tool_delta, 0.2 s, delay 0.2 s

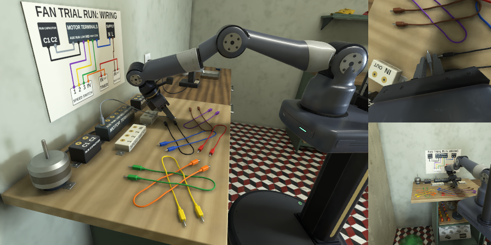R -37 369 805, 53 81 25, 43 -1 -90, 19. Base. Camera 388, 3 44 90, 100 -6 0

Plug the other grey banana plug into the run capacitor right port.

R500500501500500500489 B500500500
